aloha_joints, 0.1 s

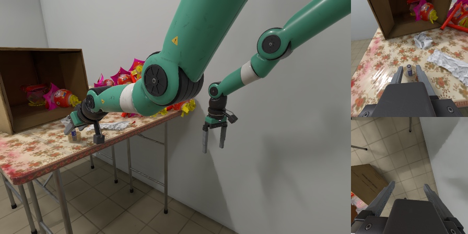R joints -17 43 13 0 -56 17, 389 -81 679, 0 0 -100, 0 -100 0, 80. L joints 22 23 57 0 -25 -1, 531 417 802, 76 31 -57, 37 -93 0, 36. Torso joints 285. Base. Camera -155 416 1059, 82 -47 -33, -49 -87 2
[0.389, 0.400, 0.994, 0.008, -0.431, -0.013, 0.45, -0.295, 0.749, 0.225, 0.000, -0.974, 0.295, 1.00, 0.285, 0.000, 0.000, 0.000]

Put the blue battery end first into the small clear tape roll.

[0.389, 0.374, 1.055, 0.007, -0.465, -0.012, 0.45, -0.295, 0.754, 0.214, 0.000, -0.968, 0.295, 1.00, 0.285, 0.000, 0.000, 0.000]
